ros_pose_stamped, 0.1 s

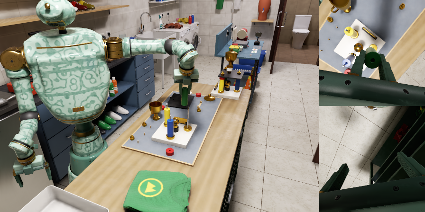R 374 -235 806, 0 0 -100, 0 100 0, 110. L 361 516 1120, -28 9 -96, 31 95 0, 29. Base. Camera 1295 78 1581, -84 27 -46, 32 95 -3
right_pose: {position: {x: 0.3739, y: -0.2346, z: 0.8062}, orientation: {x: 0.000, y: -1.000, z: 0.000, w: 0.000}}
right_gripper: {position: 0.1100}
left_pose: {position: {x: 0.3615, y: 0.5158, z: 1.1197}, orientation: {x: -0.154, y: -0.977, z: -0.021, w: 0.148}}
left_gripper: {position: 0.0291}
base: {forward: 0.0000, left: 0.0000, turn_left: 0.000}

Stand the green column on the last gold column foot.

right_pose: {position: {x: 0.3740, y: -0.2347, z: 0.8062}, orientation: {x: 0.000, y: -1.000, z: 0.000, w: 0.000}}
left_pose: {position: {x: 0.3670, y: 0.5331, z: 1.1201}, orientation: {x: -0.154, y: -0.977, z: -0.026, w: 0.148}}
left_gripper: {position: 0.0180}
